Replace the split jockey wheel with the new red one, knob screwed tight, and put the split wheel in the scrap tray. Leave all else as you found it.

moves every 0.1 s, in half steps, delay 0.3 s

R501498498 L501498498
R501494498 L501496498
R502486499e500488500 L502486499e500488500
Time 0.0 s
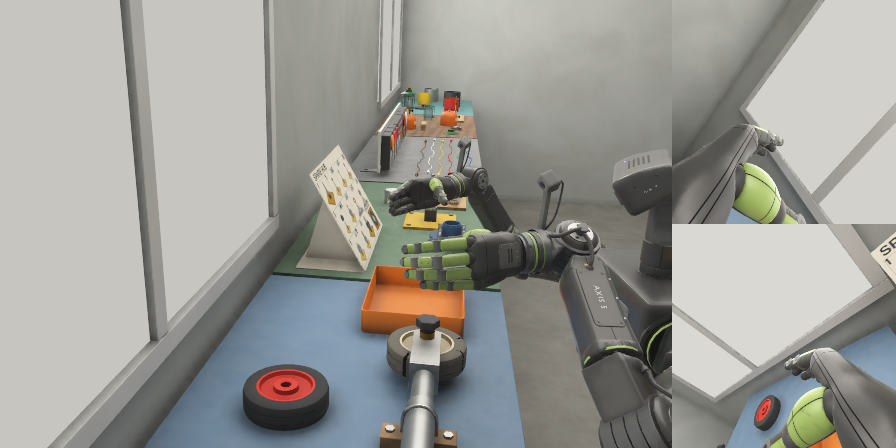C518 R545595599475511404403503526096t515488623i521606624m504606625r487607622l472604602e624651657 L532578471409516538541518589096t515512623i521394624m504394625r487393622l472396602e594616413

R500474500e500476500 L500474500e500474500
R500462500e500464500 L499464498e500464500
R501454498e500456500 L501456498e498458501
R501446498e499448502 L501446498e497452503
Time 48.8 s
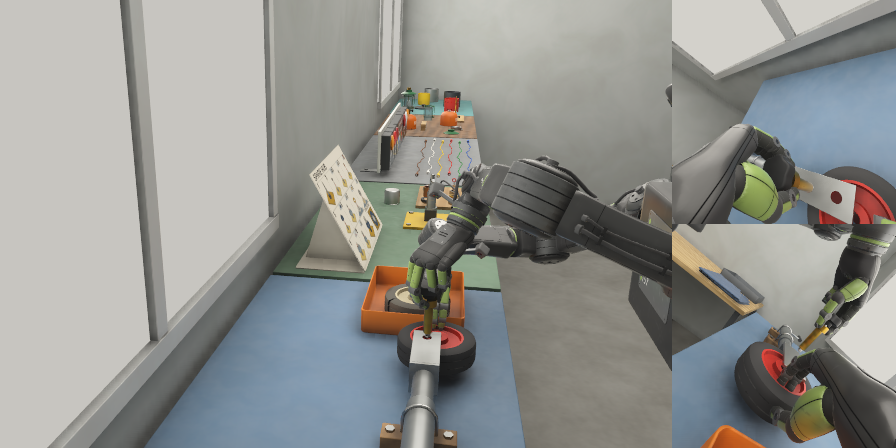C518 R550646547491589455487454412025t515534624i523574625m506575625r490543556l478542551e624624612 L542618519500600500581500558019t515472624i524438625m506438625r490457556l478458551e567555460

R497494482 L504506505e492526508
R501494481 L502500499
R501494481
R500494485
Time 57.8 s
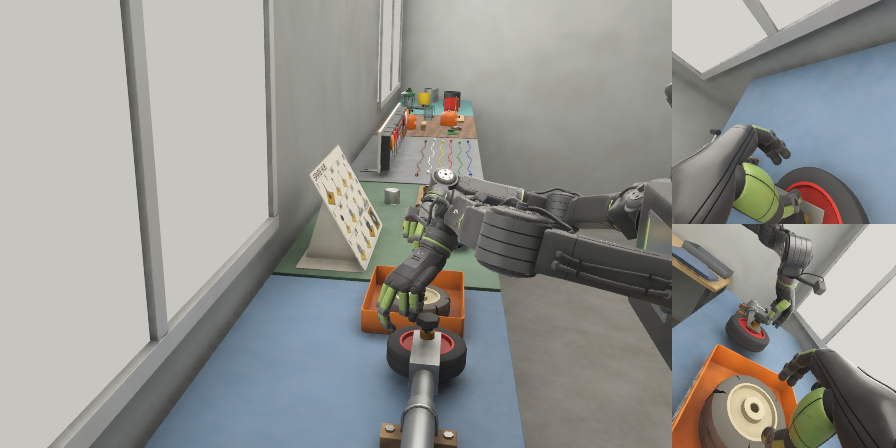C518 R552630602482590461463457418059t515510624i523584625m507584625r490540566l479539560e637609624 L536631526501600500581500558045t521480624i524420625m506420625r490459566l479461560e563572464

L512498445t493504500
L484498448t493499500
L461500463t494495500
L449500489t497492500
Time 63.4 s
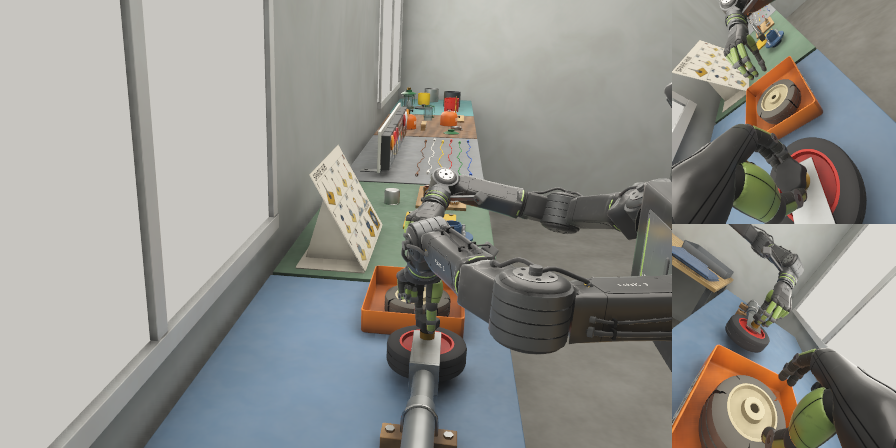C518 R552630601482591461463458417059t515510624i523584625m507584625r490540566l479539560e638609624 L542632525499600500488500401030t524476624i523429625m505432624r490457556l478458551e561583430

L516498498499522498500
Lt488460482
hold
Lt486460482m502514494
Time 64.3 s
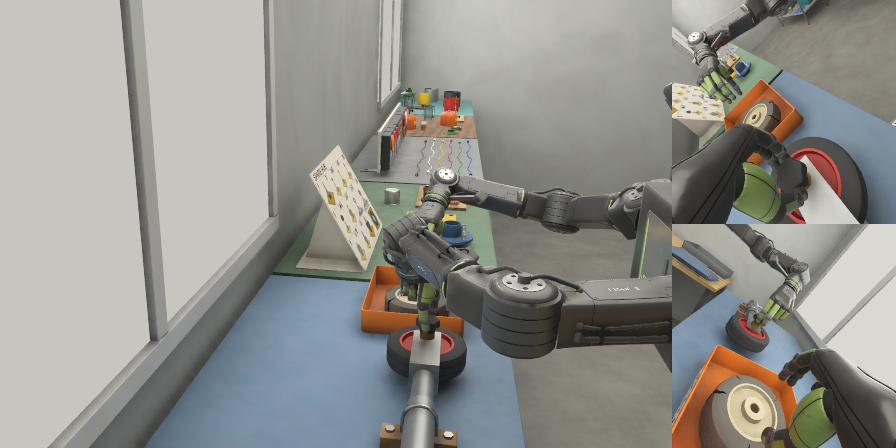C518 R552630601482591461463458417080t515500624i524595626m507595625r490540566l479539560e638609624 L542632525500600501467501406032t525477624i522428625m503432624r490457556l478458551e560585434

Lt494523499i501478500m501475500r500503503l501503503
L499496498t493528500i501471499m502468501r500501505l501502505
L499488498t494524498m502474500r500501503
L501474496t496513498i501489498r500500502
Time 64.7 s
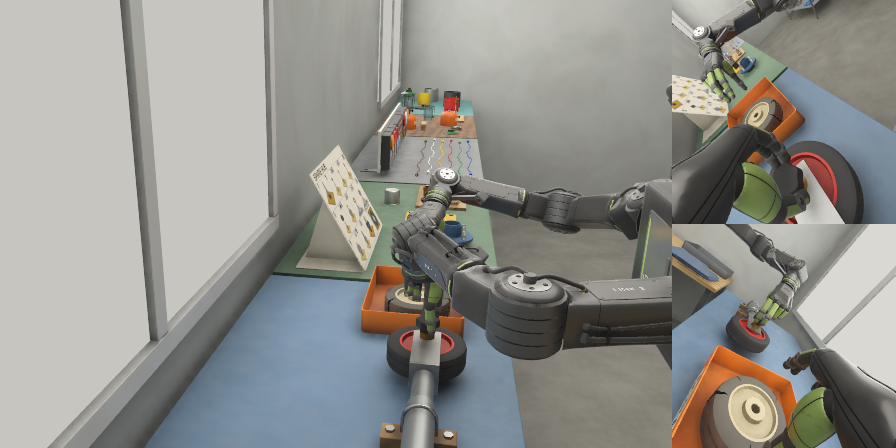C518 R552630601482591461463458417096t515488623i523606624m507606625r490540566l479539560e637609624 L544632525500600501471501404047t524484624i522420625m504425625r490458557l478459551e560585432

L505462488501498502500r500499504l500499503
L508454475506492507500r500499504
L513452457511484509500t499500500l500500503e514470436
L517454441514478513500r500501501
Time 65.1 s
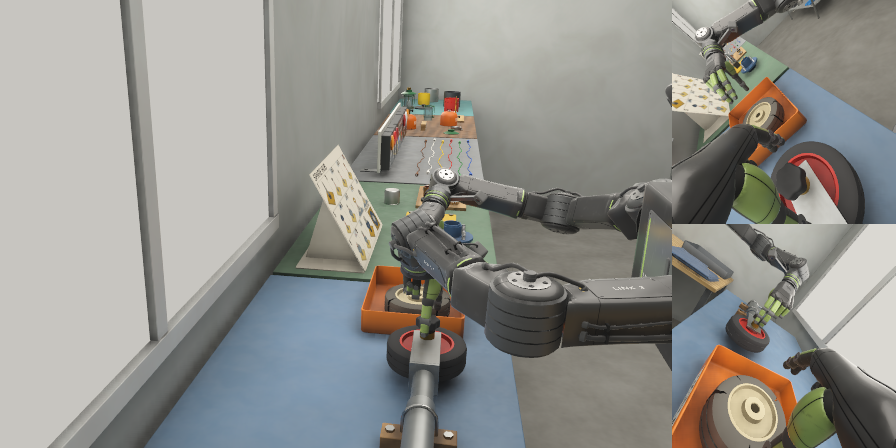C518 R552630601482591461463458417096t515488623i523606624m507606625r490540566l479539560e637609624 L544629525500600500472500404096t517512623i523394624m506395625r490459561l479461556e560583431

L519456433516476514500r500501501
L521460432517474516500
L521460432519474516500r500501501
L521460432519474516500
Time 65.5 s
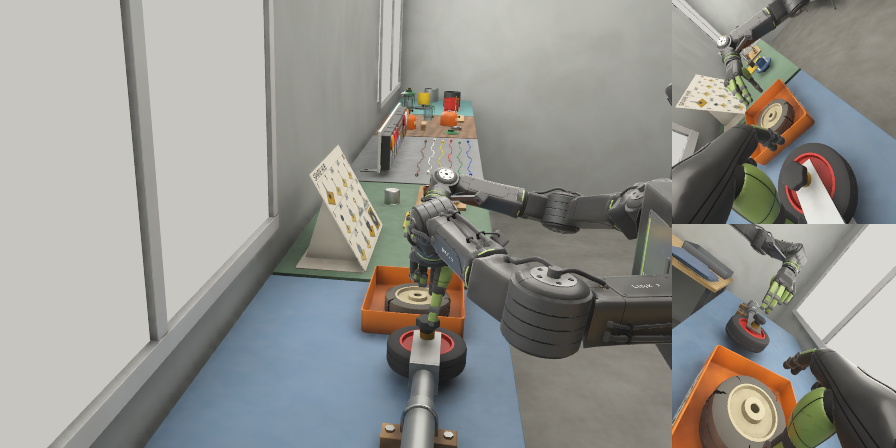C518 R552630601482591461463458417096t515488623i523606624m507606625r490540566l479539560e637609624 L546619515491599508484506402096t515512623i524394624m506394625r490459565l478461559e566577413

L520462435516476514500
L518466445513480511500e551492436
L512476461508486508500
L506486478505492505500
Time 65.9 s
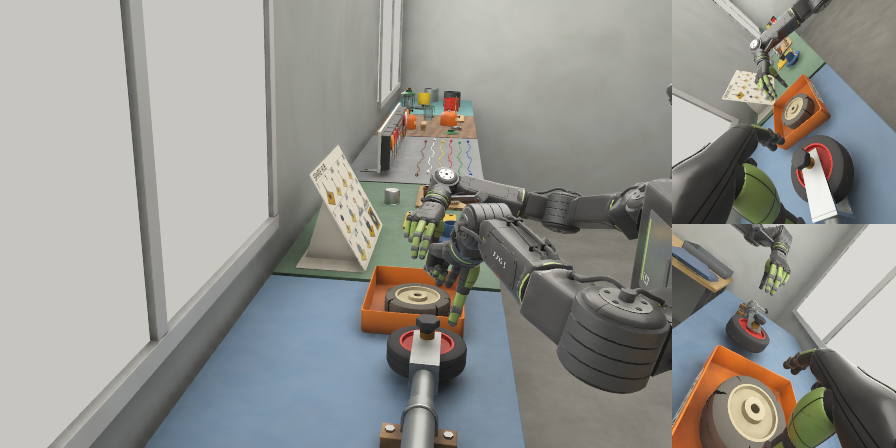C518 R552630601482591461463458417096t515488623i523606624m507606625r490540566l479539560e637609624 L550609500475595519504521402096t515512623i524394624m506394625r490460566l478461559e577576394

hold
L501498498500498500500
hold
hold
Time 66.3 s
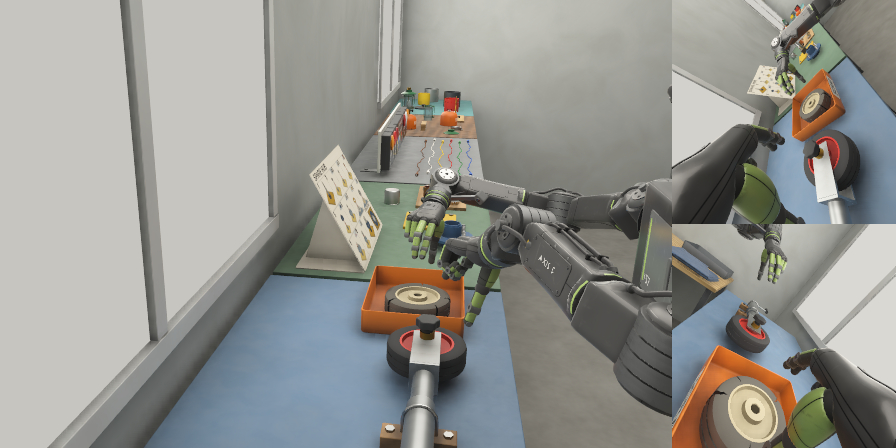C518 R552630601482591461463458417096t515488623i523606624m507606625r490540566l479539560e637609624 L552606494469593521510526404096t515512623i524394624m506394625r490460566l478461559e583575387

hold
hold
hold
hold
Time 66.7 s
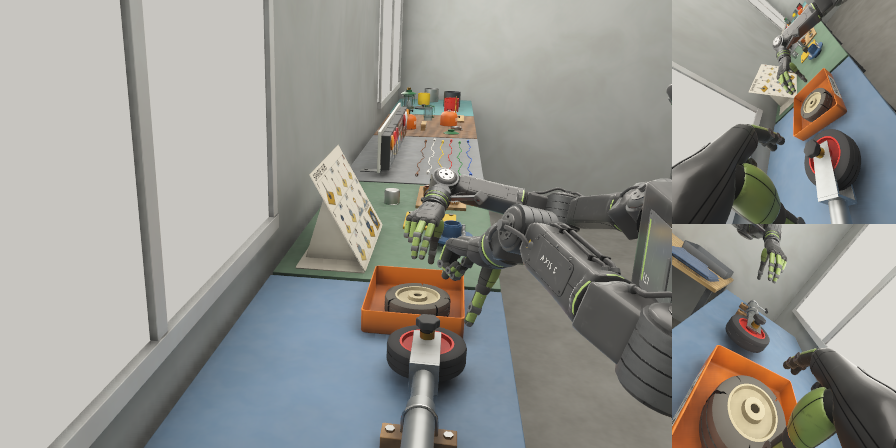C518 R552630601482591461463458417096t515488623i523606624m507606625r490540566l479539560e637609624 L552606494469593521511525404096t515512623i524394624m506394625r490460566l478461559e583575387

hold
hold
hold
hold
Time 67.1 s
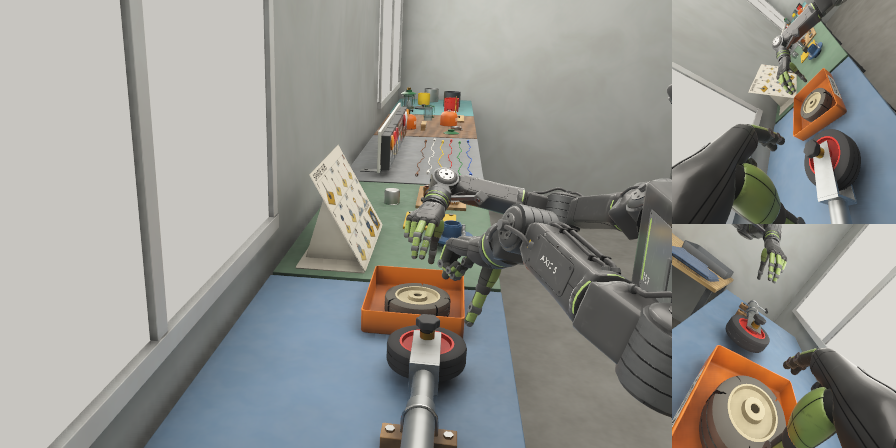C518 R552630601482591461463458417096t515488623i523606624m507606625r490540566l479539560e637609624 L552606494469593521511525404096t515512623i524394624m506394625r490460566l478461559e583575387

hold
hold
hold
hold
